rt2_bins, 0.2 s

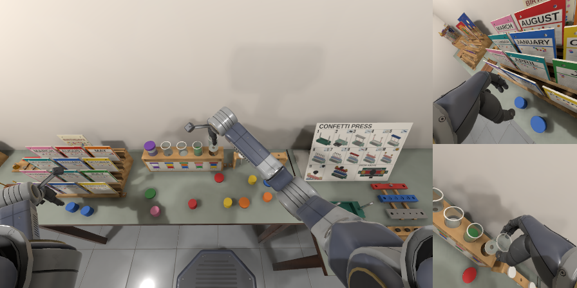R 576 16 1029, 0 0 -100, 99 16 0, 37, tips 15 19 124, 24 72 126, 6 72 125, -10 42 56, -22 42 51. L 346 638 923, 0 -1 -100, -49 -87 1, 50, tips 15 -14 125, 24 -79 126, 6 -79 125, -10 -40 66, -21 -39 59. Base. Head 0 52. Camera 108 3 1588, 61 0 -79, 0 -100 0

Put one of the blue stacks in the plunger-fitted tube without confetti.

0 128 128 128 128 128 128 194 128 128 128 128 128 128 128 128 128 128 128 128 128 128 128 127 133 101 128 128 128 123 128 128 128 128 128 128 128 128 128 128 128 128 128 128 128 128 128 128 128 128
